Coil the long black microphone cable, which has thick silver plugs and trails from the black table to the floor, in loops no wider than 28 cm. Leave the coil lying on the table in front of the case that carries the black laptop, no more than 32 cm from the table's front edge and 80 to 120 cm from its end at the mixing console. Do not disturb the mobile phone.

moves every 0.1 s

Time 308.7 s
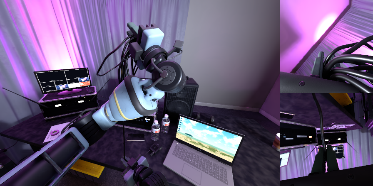C523 R481627338438538569430513430006e552632238 L493483349451441564482579559014e459561322 E514523

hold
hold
R518489501506496492500e509500503 L501501499500510498500
R536477502512492483500 L503503498500521495500
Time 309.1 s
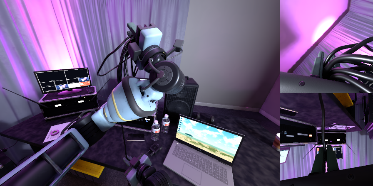C523 R486624339438539568434523428006e554632238 L494483349457442569491579561014e459562322 E514523

R543472502513491480500 L505503497500525493500
R542473502513491480500 L505503497501525493500
R542474503513490480500e549485521 L505504497501526493500
R541474503513490480500e551480521 L504504497501526493500
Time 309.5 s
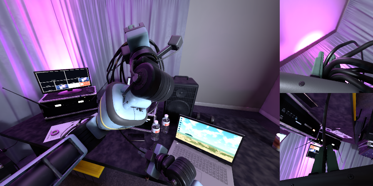C523 R505612340441544568457555428005e574627246 L496485348481444581523578559014e456569321 E514523

R541473503513490481500e554474520 L505503496501526492500
R541473503513489480500e553469518 L505503496500526492500
R542474506513486478500e550464517 L505502495500526493500
R541475509513483477500e546460516 L505502495501525493500
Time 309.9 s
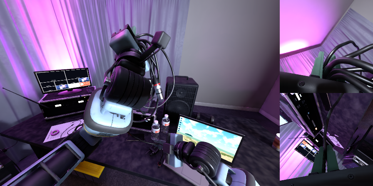C523 R524601342444549566492577436005e597614255 L498486346507444583551573545014e452576321 E514523

R540476511513482476500e541458514 L505503495501525493500
R540476512513481475500 L505503494501526493500
R540476512513480474500 L504502493501526492500
R540476512513479474500 L504502493501526492500e482516496
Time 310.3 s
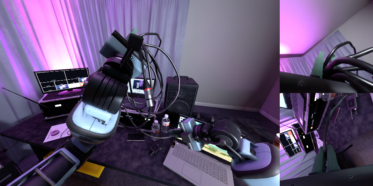C523 R542590347446559560539581456005e613596260 L501488343531441575573565522014e446584319 E514523

R539475511515479475500 L504502493501525493500
R537472508516479475500 L504502493501525493500
R532467502519478476500 L504501492502526493500
R528464496522477477500 L503501492502526493500
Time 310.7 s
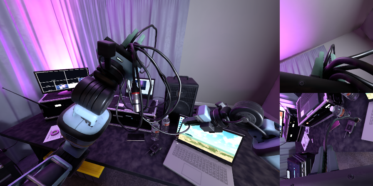C523 R557577349449563559575565495005e621581261 L503489340550435557582557493013e438590316 E514523

R526462493523476478500 L503502492501526493500
R524461493523475478500 L503501492501524494500
R520461499523476479500 L502500495501515496500
R513462507522478480500 L500500498
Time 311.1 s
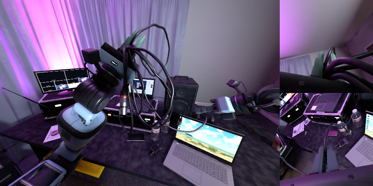C523 R567559348447559561585532542005e626572258 L504489337559431541581551470013e432594314 E514523

R505464519521481481500 L500500500
R497465530521483482500
R492466535521483483500
R491465536520484484500
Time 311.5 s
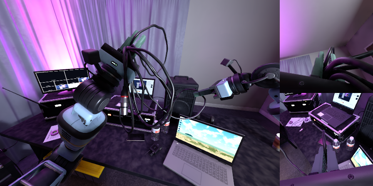C523 R566544361446554564573492568005e620563267 L504490337559430541581551471013e432594314 E514523

R490466536520485484500
R488466535520486484500
R481467531519487484500
R474468527518489485500
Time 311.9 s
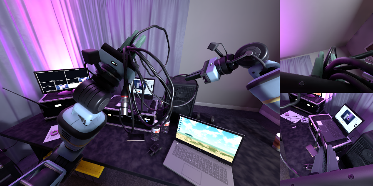C523 R559529375444549567551457574005e607551278 L504489337559430541581551471013e432594314 E514523

R470469525518491486500
R468469524518492486500
R467468523517492486500
R467468520516492486500
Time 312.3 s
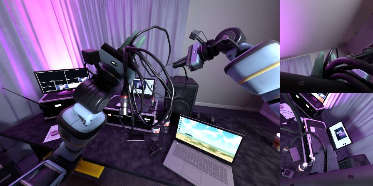C523 R545515386445544571529430565005e592538285 L504489337559430541581551471013e432594314 E514523

R472466512515493486500
R477463502514494486500
R484459490513494486500
R488458482512495485500
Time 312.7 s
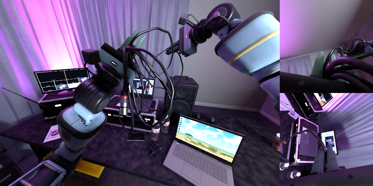C523 R536498385447541575506414551005e580525285 L504489337559430541581551471013e432594314 E514523

R491459478510496486500
R494461475509497487500 L501499500499499500500
R500467471507498488500 L501498503499493500500
R507474467506498489500 L502496506499486500500
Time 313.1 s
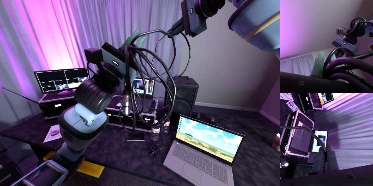C523 R535482373453541578486409540005e580515281 L504489338556431546583551477013e435594314 E514523

R510477465505499491500 L504495508499482500500
R511479466504500492500 L503494508499481499500
R506487475502500495500 L501494508500481499500
R501497484 L500495508500481500500
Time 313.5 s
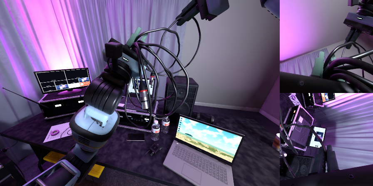C523 R538475360456542580477409535005e588512276 L505487342541431559586551500013e447594314 E514523

R500501489 L501495508499481500500
R501501490 L502495507499481499500
R502501488 L502495506500481499500
R501500488e506505500 L501495506500481500500
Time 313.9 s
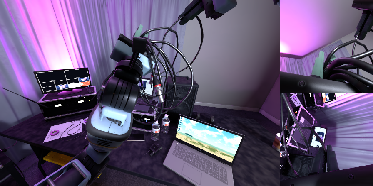C523 R538476355456542579477409535005e592513275 L505485344523431569583551524013e459593312 E514523

R500500493 L500495506500481500500
L500495506500483500500
L501496504500489500500
hold
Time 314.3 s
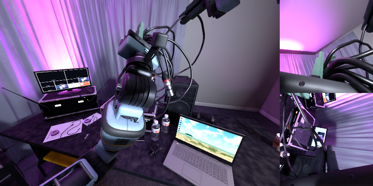C523 R538476354456542579477409535005e593514275 L506483346509431572576552539013e467590311 E514523

hold
hold
L499500500
hold
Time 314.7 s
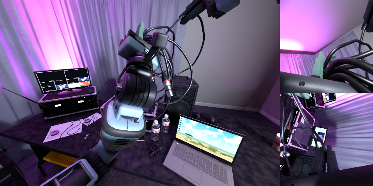C523 R538476354456542579477409535005e593514275 L506483346509431572576552539013e467590311 E514523

hold
hold
hold
hold
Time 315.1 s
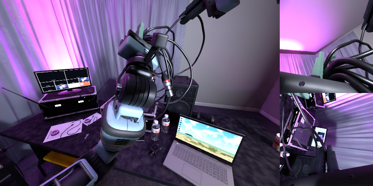C523 R538476354456542579477409535005e593514275 L506483346509431572576552539013e467590311 E514523

hold
hold
hold
hold
R497499501
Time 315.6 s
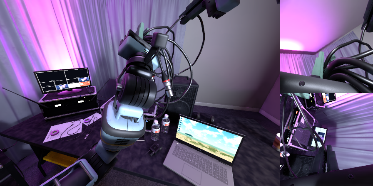C523 R538476354456542579477409535005e593514275 L506483346509431572576552539013e467590311 E514523

R486496510
R473493519
R468494517
R470497509
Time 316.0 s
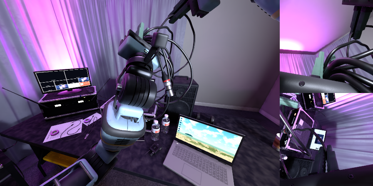C523 R529474360456543579477410536005e582510277 L506483346509431572576551539013e467590311 E514523

R473498505
R474498504
R473499504
R473499503 L499499500501499499500
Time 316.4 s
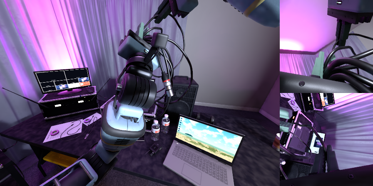C523 R517473363456542579477409535005e572507277 L506483346509431572576552539013e467590311 E514523

R483500502
R496500500
hold
hold
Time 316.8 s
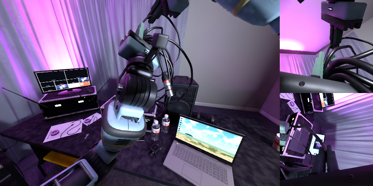C523 R512473363456542579477409535005e569506277 L506483346509431572576551540013e467590311 E514523

hold
hold
hold
hold
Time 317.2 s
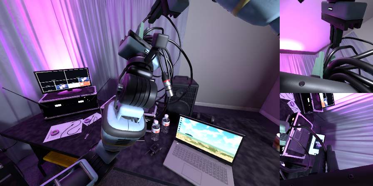C523 R512473363456542579477409535005e569506277 L506483346509431572576551540013e467590311 E514523

hold
hold
hold
hold
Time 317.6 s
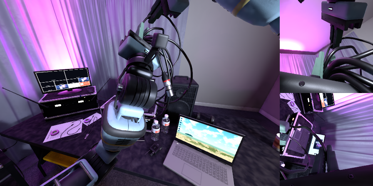C523 R512473363456542579477409535005e569506277 L506483346509431572576551540013e467590311 E514523

hold
L500500500
hold
hold
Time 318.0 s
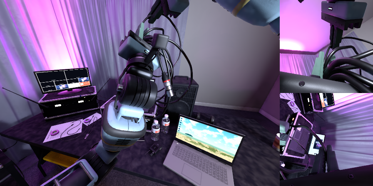C523 R512473363456542579477409535005e569506277 L506483346509431572576551540013e467590311 E514523

hold
hold
hold
hold
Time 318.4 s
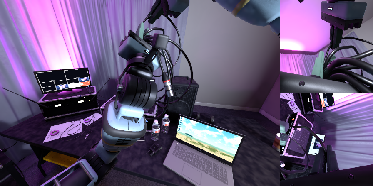C523 R512473363456542579477409535005e569506277 L506483346509431572576551540013e467590311 E514523

hold
hold
hold
hold
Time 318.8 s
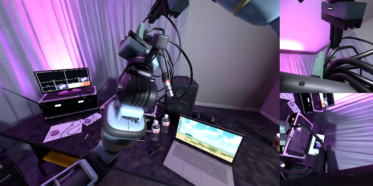C523 R512473363456542579477409535005e569506277 L506483346509431572576551540013e467590311 E514523

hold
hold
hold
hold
